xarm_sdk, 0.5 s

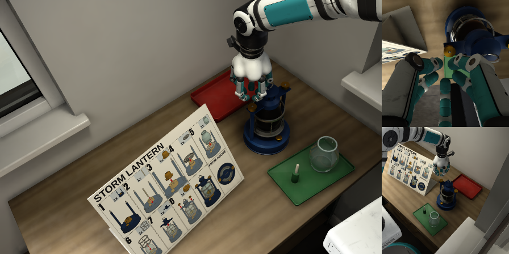R 596 95 288, -1 0 -100, -82 -57 0, 23, tips 0 -20 147, 19 -6 146, 11 16 146, -11 16 146, -19 -6 146. Base. Camera 9 518 1065, 58 -22 -78, -49 -87 -12
arm.set_servo_cartesian([596.1, 94.5, 288.3, 179.8, 0.3, -55.0])
arm.set_gripper_position(125)
arm.move_thumb(0.0, -19.9, 146.7)
arm.move_index(18.7, -5.9, 146.3)
arm.move_middle(11.4, 15.7, 146.1)
arm.move_ring(-11.5, 15.7, 146.2)
arm.move_little(-18.7, -5.9, 146.3)
base.move(0.0, 0.0, 0.0)

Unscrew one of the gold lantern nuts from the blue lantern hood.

arm.set_servo_cartesian([603.2, 83.4, 281.2, 180.2, 0.0, -66.5])
arm.set_gripper_position(128)
arm.move_thumb(0.0, -20.2, 146.9)
arm.move_index(19.2, -5.8, 146.0)
arm.move_middle(11.5, 16.1, 146.3)
arm.move_ring(-11.6, 16.1, 146.3)
arm.move_little(-19.2, -5.8, 146.0)
